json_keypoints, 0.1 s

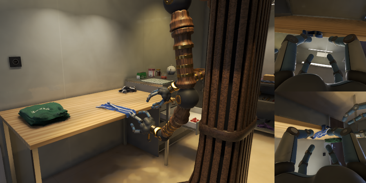R 533 -131 880, 67 42 -61, -1 83 56, 70, tips 0 -44 179, 45 0 179, 0 45 179, -45 0 179. L 518 58 793, 99 -12 10, 15 66 -74, 84, tips 0 52 179, 52 0 179, 0 -52 179, -52 0 179. Base. Camera -447 1040 1319, 68 -70 -22, -72 -70 0
{"right": {"points": [452.6, -181.1, 953.3, 533.3, -168.1, 854.7, 532.5, -93.7, 904.5], "thumb": [0.0, -44.2, 178.9], "index": [44.5, 0.1, 179.0], "middle": [-0.1, 45.0, 179.0], "ring": [-44.5, -0.2, 179.2]}, "left": {"points": [399.8, 72.2, 781.2, 526.1, 92.4, 754.1, 510.7, 24.2, 831.2], "thumb": [0.0, 51.8, 179.2], "index": [52.2, -0.3, 179.3], "middle": [-0.1, -51.9, 179.4], "ring": [-51.9, -0.3, 179.5]}, "base": [0.0, 0.0, 0.000]}

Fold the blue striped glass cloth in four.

{"right": {"points": [452.5, -181.2, 953.2, 533.3, -168.2, 854.7, 532.4, -93.7, 904.6], "thumb": [0.0, -43.9, 178.8], "index": [44.3, 0.1, 179.0], "middle": [-0.2, 44.2, 178.8], "ring": [-44.2, -0.2, 179.1]}, "left": {"points": [398.8, 73.1, 777.5, 524.8, 95.2, 750.3, 510.5, 24.7, 825.5], "thumb": [0.0, 51.9, 179.2], "index": [51.4, -0.3, 179.2], "middle": [-0.1, -51.5, 179.3], "ring": [-51.1, -0.3, 179.4]}}
